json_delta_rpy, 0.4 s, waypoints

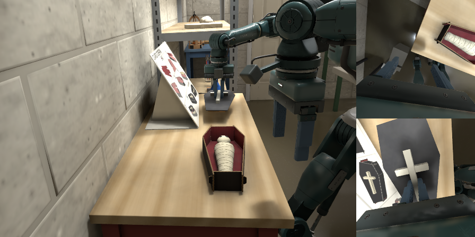R 269 -457 869, 2 1 -100, -87 49 -1, 13. L 432 150 961, 0 -1 -100, -27 -96 1, 85. Base. Camera 762 528 1192, -29 -89 -35, -94 33 -5

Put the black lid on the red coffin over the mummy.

{"right": {"position": {"x": 37.6, "y": 92.3, "z": 30.4}, "rotation": {"roll": 0.1, "pitch": 0.5, "yaw": 0.5}, "grip": 0.09}, "left": {"position": {"x": 0.3, "y": 0.1, "z": -0.2}}, "base": {"forward": 0.0, "left": -0.1, "turn_left": 0.0}}
